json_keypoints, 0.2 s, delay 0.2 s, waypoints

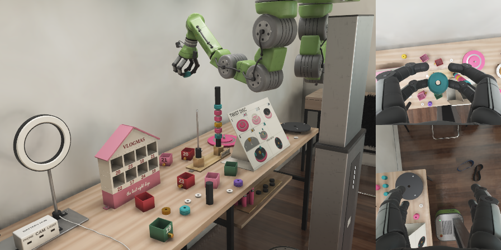R 125 -665 327, -2 -34 -94, -100 5 0, 126, tips 18 -74 147, 18 74 147, -18 74 147, -18 -74 147. L 613 51 448, 34 -4 -94, -12 -99 -1, 33, tips 18 24 131, 18 -24 130, -18 -25 131, -18 25 131. Base. Camera -413 1283 674, 61 -74 -29, -78 -63 -4
{"right": {"points": [126.8, -624.5, 440.1, 197.6, -669.0, 327.2, 51.7, -661.7, 327.4], "thumb": [18.4, -73.9, 146.7], "index": [18.4, 73.7, 146.7], "middle": [-18.4, 73.7, 146.7], "ring": [-18.4, -73.7, 146.7]}, "left": {"points": [572.1, 55.3, 560.6, 609.9, 24.6, 447.7, 616.4, 77.0, 448.0], "thumb": [18.4, 24.3, 131.0], "index": [18.4, -24.4, 130.4], "middle": [-18.4, -25.1, 130.9], "ring": [-18.4, 25.1, 130.8]}, "base": [0.0, 0.0, 0.000]}

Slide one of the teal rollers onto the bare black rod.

{"right": {"points": [126.3, -624.5, 440.3, 197.4, -669.0, 327.6, 51.5, -661.1, 327.1], "thumb": [18.4, -73.8, 146.7], "index": [18.4, 73.6, 146.7]}, "left": {"points": [562.9, 57.7, 554.2, 600.6, 27.0, 441.4, 607.1, 79.2, 441.7], "index": [18.4, -24.1, 131.3], "middle": [-18.4, -17.1, 126.9], "ring": [-18.4, 17.2, 128.5]}, "base": [-0.4, -0.2, 0.000]}
